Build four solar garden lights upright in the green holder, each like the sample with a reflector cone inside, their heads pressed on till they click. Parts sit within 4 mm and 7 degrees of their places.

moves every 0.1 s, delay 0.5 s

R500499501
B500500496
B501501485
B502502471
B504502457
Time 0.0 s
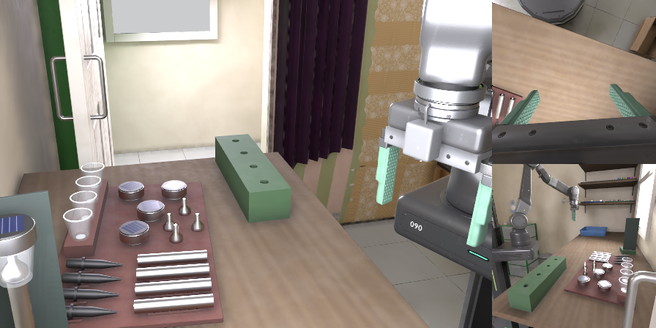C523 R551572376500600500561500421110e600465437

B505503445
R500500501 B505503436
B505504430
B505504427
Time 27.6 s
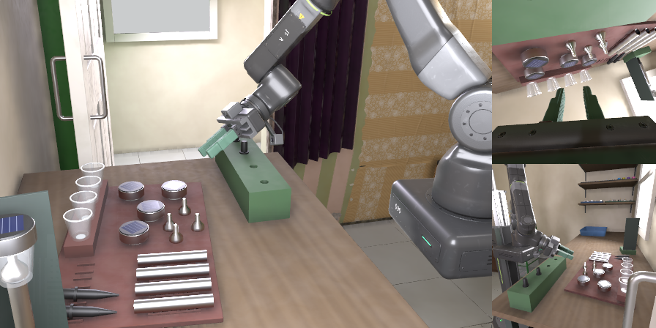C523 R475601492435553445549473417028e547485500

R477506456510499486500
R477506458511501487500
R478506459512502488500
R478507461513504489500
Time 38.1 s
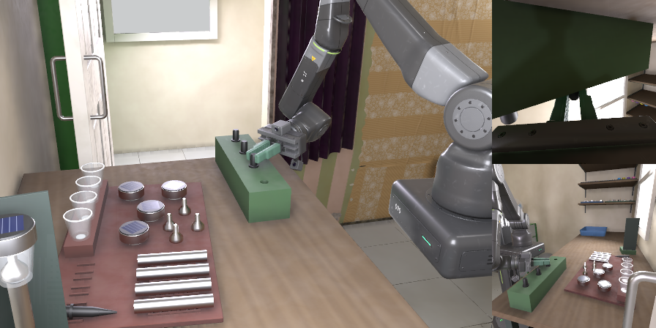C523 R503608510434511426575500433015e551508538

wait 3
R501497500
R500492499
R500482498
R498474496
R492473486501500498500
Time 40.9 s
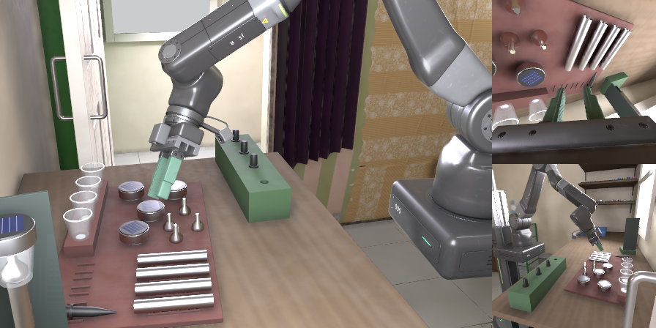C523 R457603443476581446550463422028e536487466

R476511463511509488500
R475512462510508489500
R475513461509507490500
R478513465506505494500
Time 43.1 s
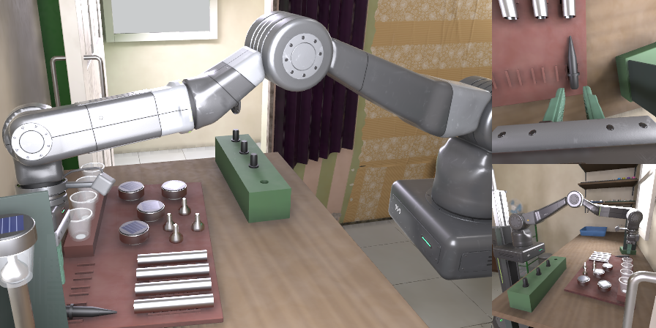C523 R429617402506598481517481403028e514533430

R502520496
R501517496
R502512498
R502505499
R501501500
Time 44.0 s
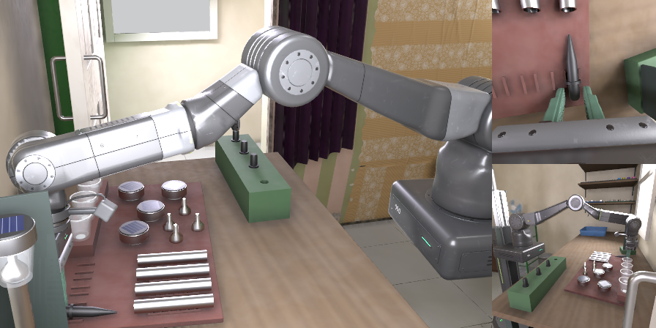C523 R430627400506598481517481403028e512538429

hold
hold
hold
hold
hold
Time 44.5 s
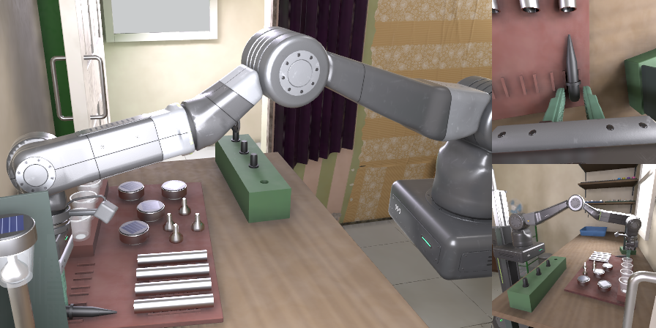C523 R430627400506598481517481403016e512538429

R501496501
R501492501
R501482501
R504473504499500501500
R512468514497498502500
R520467523495495504500
R525471529492493507500
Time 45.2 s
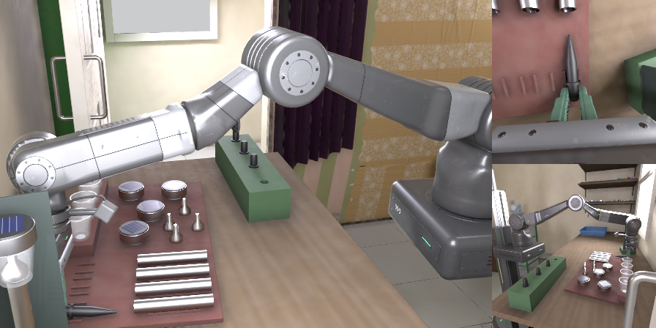C523 R430626400506598481517481403015e513537429

R527477531490491509500
R528482531489490510500
R527484531488490510500
R527485531488490510500
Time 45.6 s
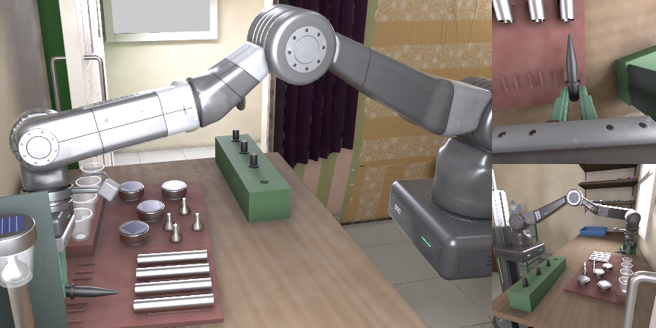C523 R433615404504598479519478404015e518521434

R528486531488491511500
R529487531488492511500
R529487532488492512500
R528488532488493513500
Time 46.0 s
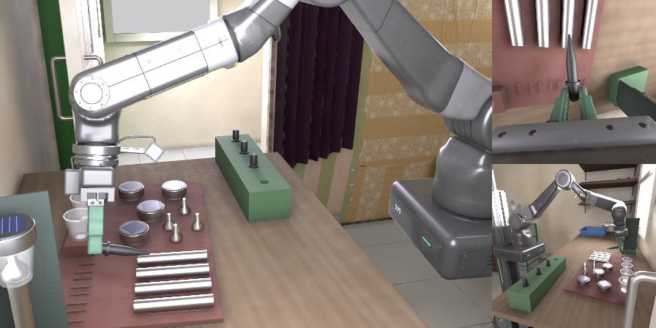C523 R444606416494593464536468412015e528499446

R529488532488494513500
R529489533488494513500
R529489533489494514500
R529490533489495515500
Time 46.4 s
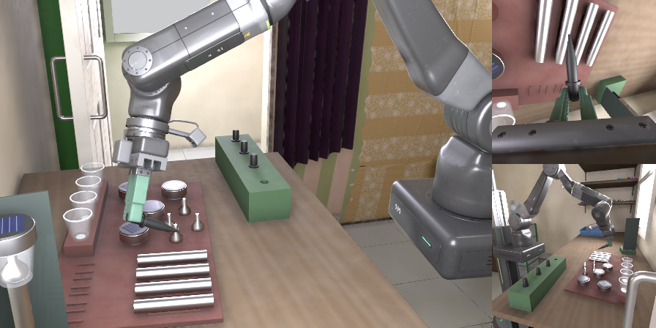C523 R456600430485583447552461424015e536488460

R529491533490497516500
R529492534491497516500
R529491533491497517500
R529492533491498517500
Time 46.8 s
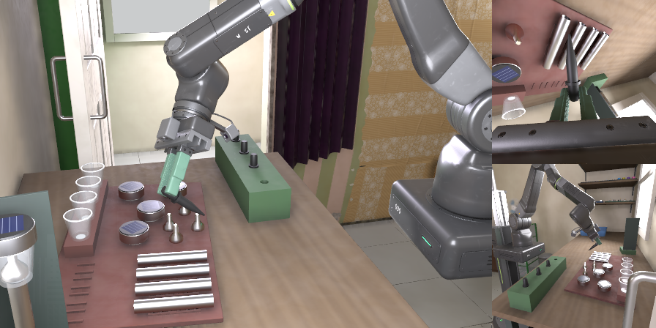C523 R469596444474568431566461436015e543482474

R528493533492498517500
R528493532493498518500
R529494532494498518500
R531495534495498517500
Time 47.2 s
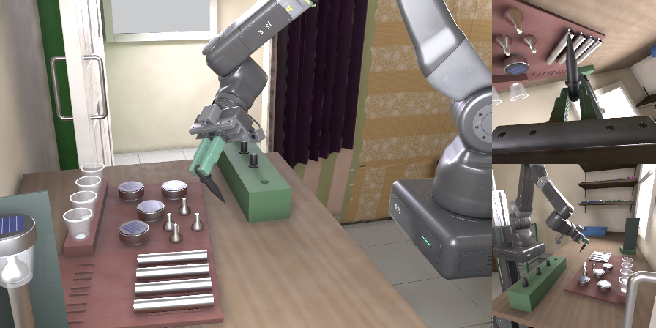C523 R481592458464550421578470445015e547481488

R532497536496498515500
R529499532497499510500
R524502525498499505500
R515503514
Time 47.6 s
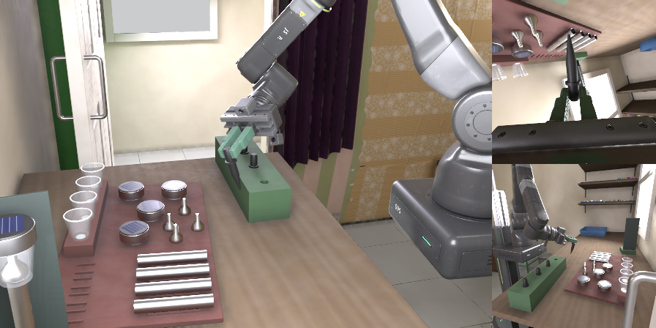C523 R493589473455530416585486449015e550484503

R507504506
R502502501500500500500
hold
hold
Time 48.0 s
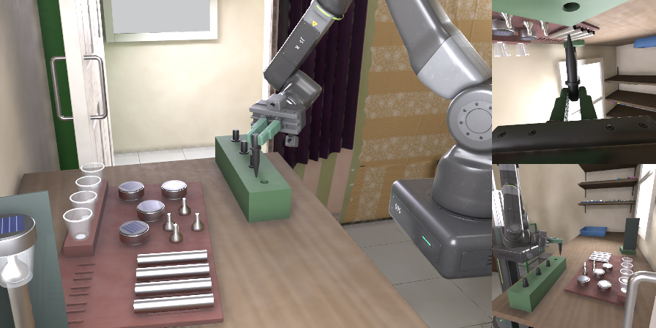C523 R506588487452517414587499451015e554488517

hold
hold
R501500497
hold
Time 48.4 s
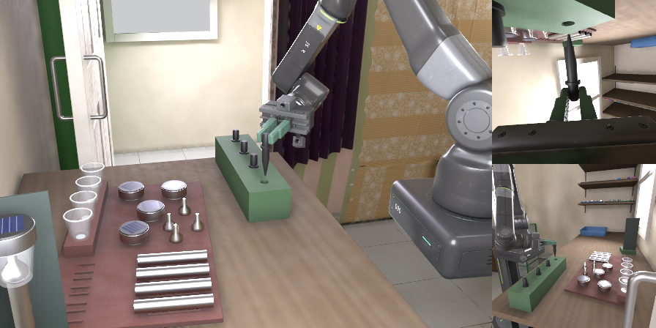C523 R508589490452516414587500451015e554489519

hold
R500499499
hold
R501500499
R501506499500500501500
R501513499499500502500
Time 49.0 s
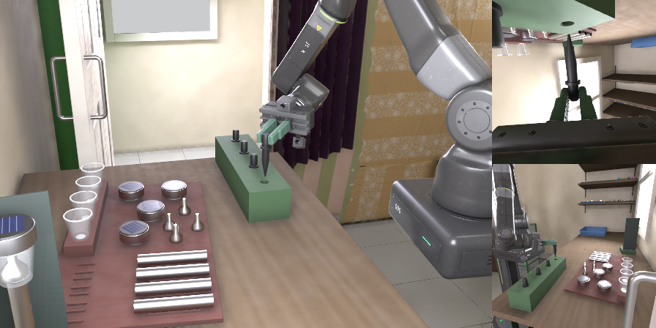C523 R509589490452516414587500451015e554489519

R501520500
R501524500
R501526499
R501526499
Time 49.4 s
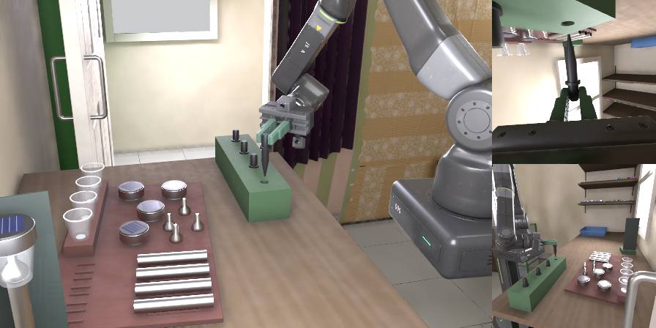C523 R508590490452516414587500451015e553490519

R501523499
R501518499
R501510499
hold
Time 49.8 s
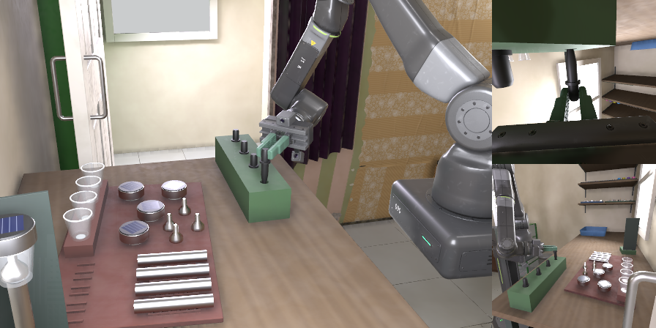C523 R508600490452514413587501452015e547499525

R501500499
hold
R500500499500500500513
hold
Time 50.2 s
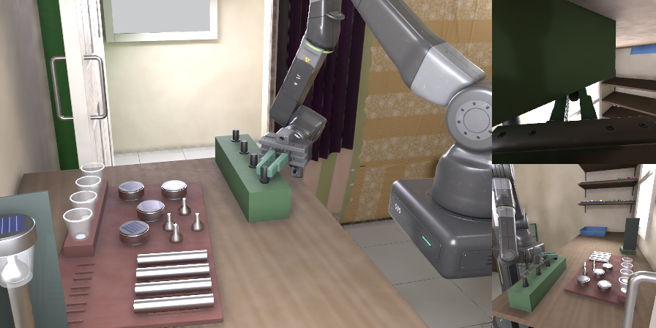C523 R509608490452514413587501451015e543506529

hold
R501499499
hold
hold
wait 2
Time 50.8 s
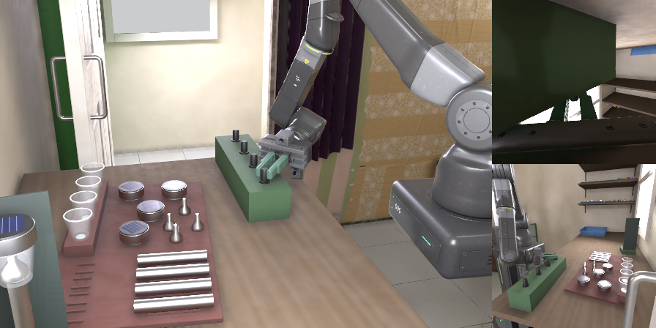C523 R508608490452514414587501451015e543506529

R501497500
R501492500
R501484499
R499478497
R495480488502501496500
R491486480504502491500
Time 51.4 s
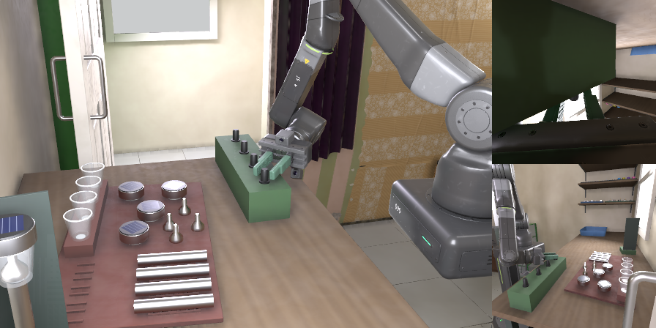C523 R508608490452514414587501451028e543506528

R489493477506503487500
R489499479507504485500
R489503480508504484500
R490504480508504483500
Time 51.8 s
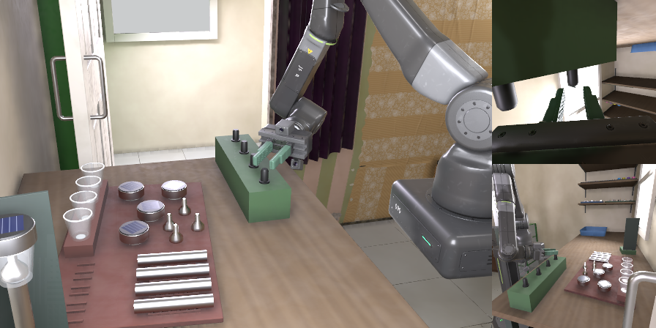C523 R507601488452516414587499451028e547498523

R491505480509504483500
R491506480510504484503
R490506480511504485500
R491506480511505485500
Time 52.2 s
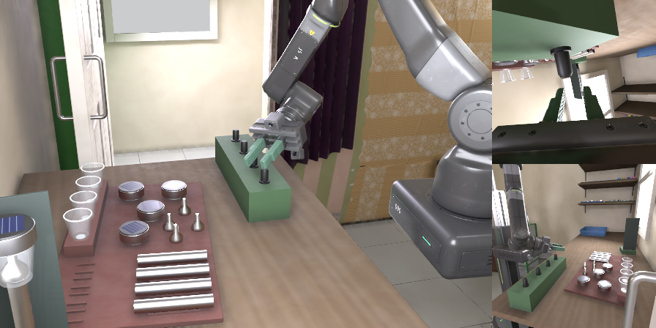C523 R502600479453535419583485446028e548488509

R491507480512506486500
R491508481512506486500
R491508481513506487500
R491508481513507488500
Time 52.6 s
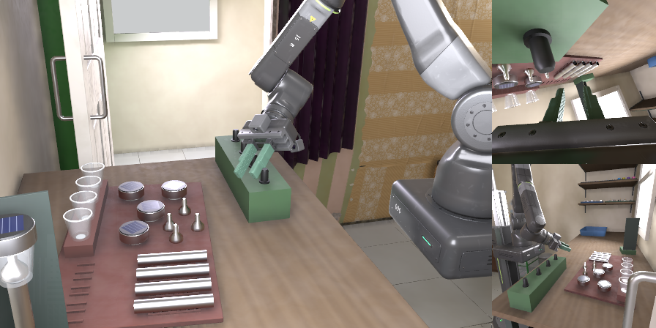C523 R498602470460556428574474438028e550481494

R491507482512508489500
R491507484512509490500
R492506485512509491500
R493506485511509492500
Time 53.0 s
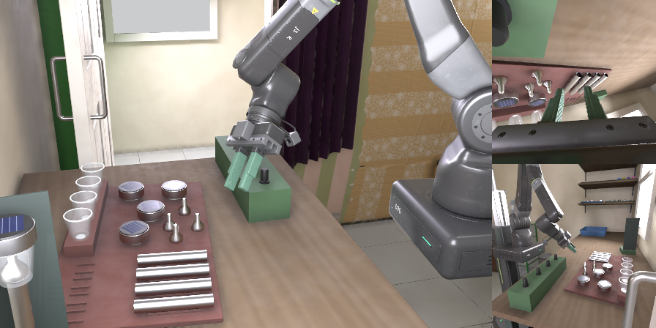C523 R494606463467573441564471429031e551478483

R493506486510509493500
R493507487510509493500
R494507487510509493500
R494507487510510493500
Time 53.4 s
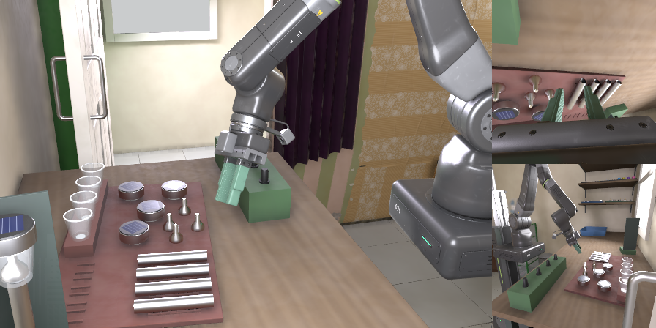C523 R489609455475589461549477416031e550476467

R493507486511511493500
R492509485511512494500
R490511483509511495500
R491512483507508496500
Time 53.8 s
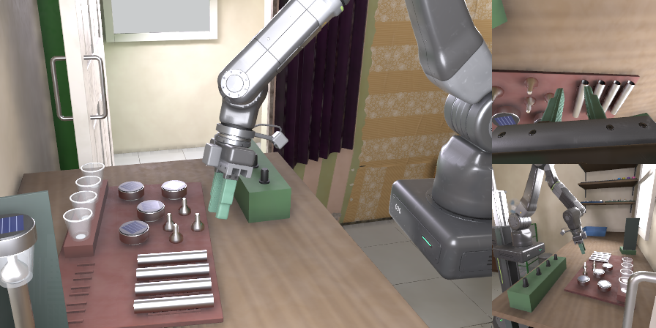C523 R486613449482596478535485408031e548479456

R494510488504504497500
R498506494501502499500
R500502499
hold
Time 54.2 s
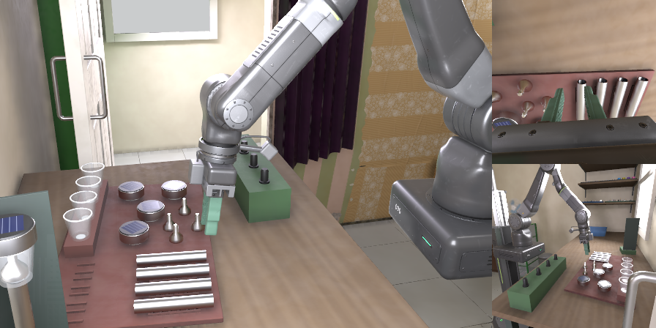C523 R482617442489599495519497402031e543484446

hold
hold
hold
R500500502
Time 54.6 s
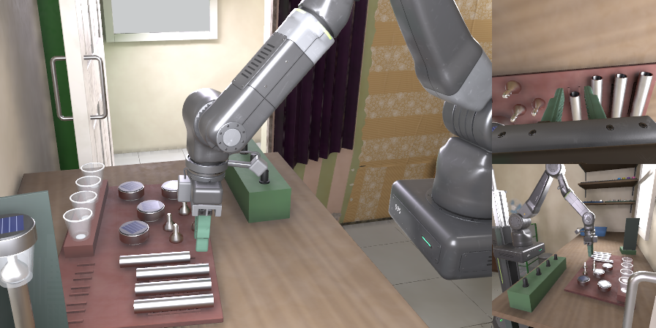C523 R480620439492600499514500401031e541487443

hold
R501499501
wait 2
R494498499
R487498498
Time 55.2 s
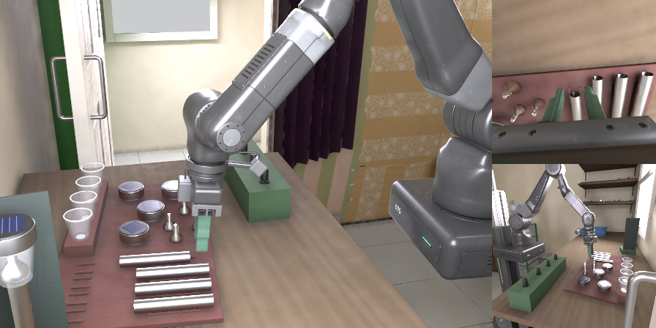C523 R479620439492600499514500401031e540488443

R484506497
R484515497
R489518498
R495516500
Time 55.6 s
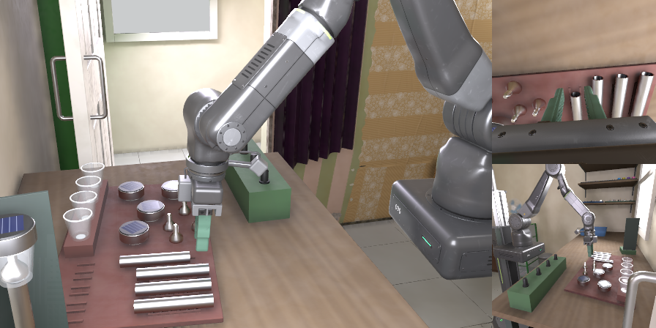C523 R479620439491600499514500401031e540488443

R499509500
hold
hold
R501499501500500500469
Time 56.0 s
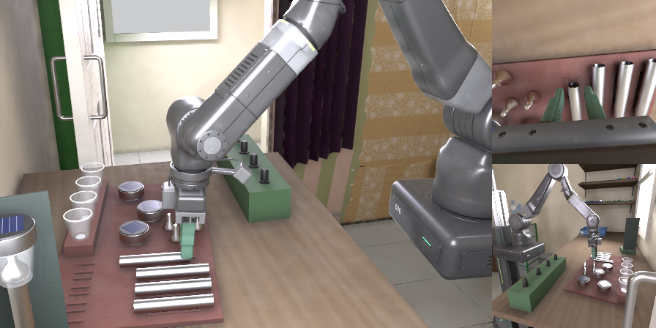C523 R472625438492600499515500401031e534494442

hold
hold
hold
hold
hold
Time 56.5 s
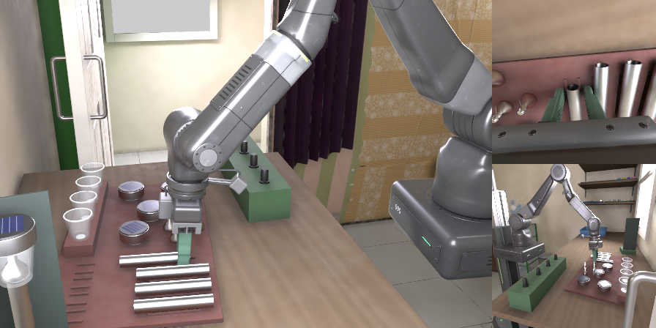C523 R472627438492600499514500401031e533495441

R501497500
R501493500
R501485502
R502477505
R504473517502498498500
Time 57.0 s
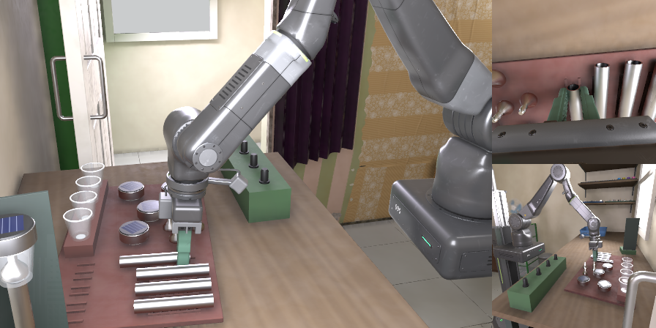C523 R471627438492600499515500401019e533495441

R507473530504497494500
R508476537506495490500
R509478539509494488500
R509481539510493486500
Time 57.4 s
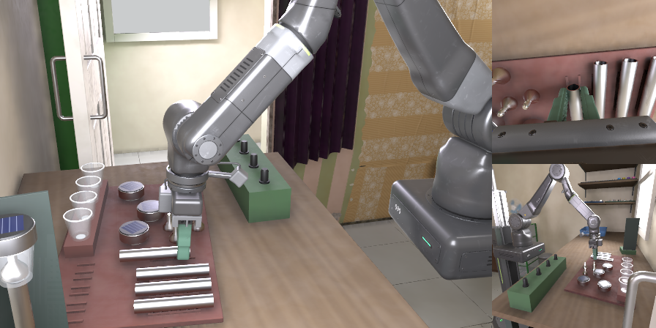C523 R472621439492600499515500401019e536492443

R509483538510492485500
R509484538510492486500
R509485537511493486500
R509485537511493486500
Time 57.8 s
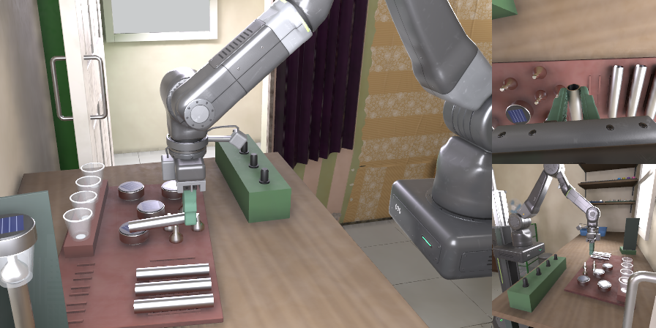C523 R475611453504600507522506403019e538487449

R509485537510492486500
R509485538510492486500
R508485538510493485500
R508485538511493485500
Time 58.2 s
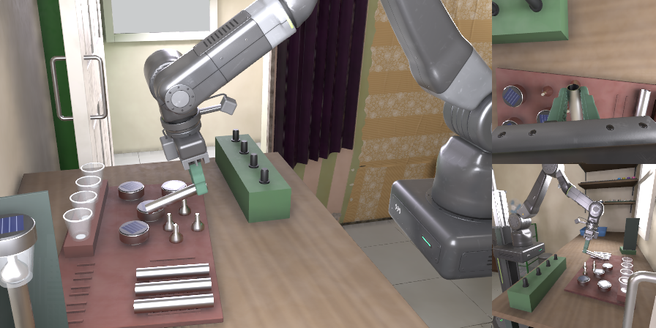C523 R479604469523595523534514407019e536489454

R508484538511492486500
R509485537510492486500
R508485538510493486500
R507485538510493486500
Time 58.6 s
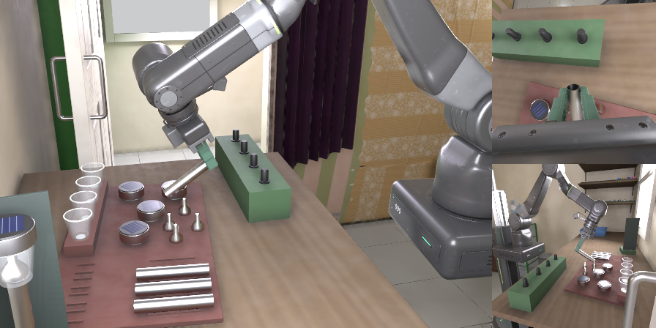C523 R482598486539583539548517414019e532492457

R507485538510492486500
R508485537510492486500
R508486537510492486500
R507486537510492486500
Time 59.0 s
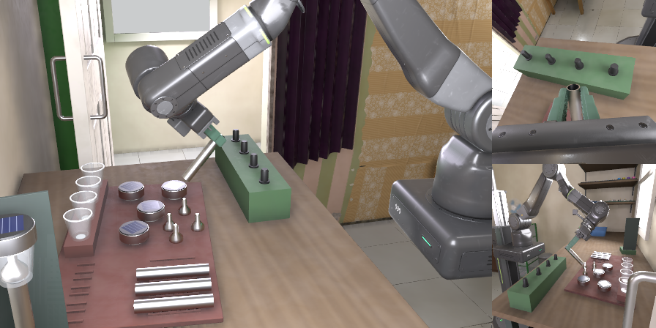C523 R486591502550567555561518423019e528496461

R506486538510493486500
R506486538510493487500
R506486538510492487500
R507486540510492487500
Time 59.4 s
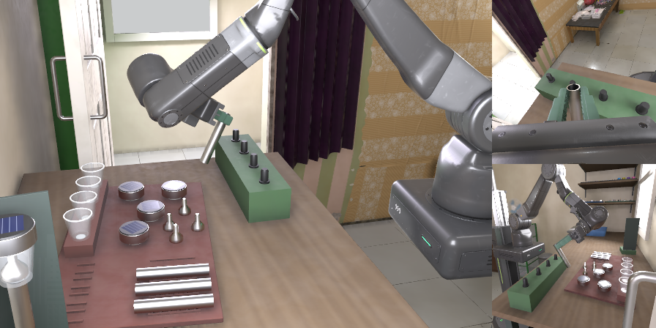C523 R489585518555547569573514433019e525499467

R507487542509493487500
R506491539507495491500
R505495532504497495500
R504498519
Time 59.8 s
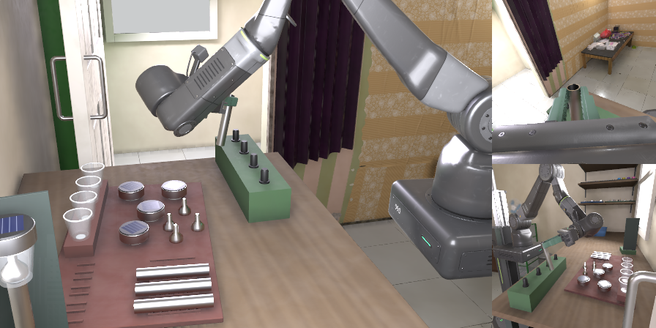C523 R491579535554525580582507443019e523502475

R503500508
R501501502
R501500500
hold
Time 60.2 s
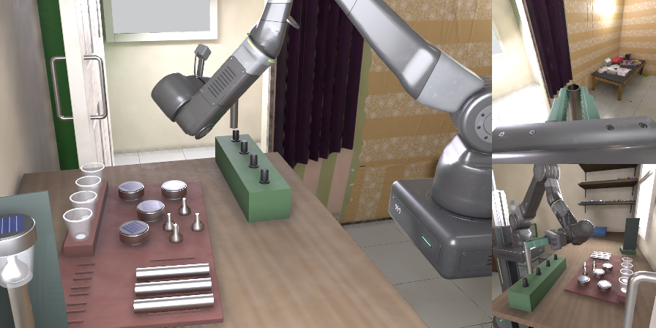C523 R493576552551509586586500449019e523504485

hold
hold
hold
R501499498
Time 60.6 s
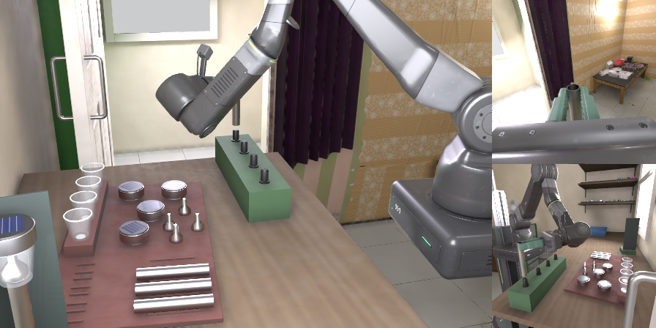C523 R494576554550509586586500450019e523504486

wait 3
R501504499
R501509499
R501512499
R501512500
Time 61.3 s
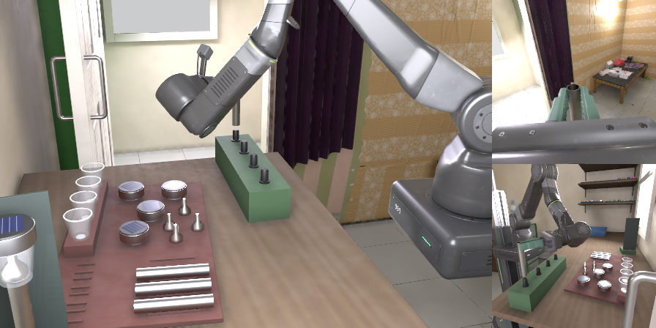C523 R494576554550509586586500450019e523504486

R501512500
R501511499
R502509499
R502507499
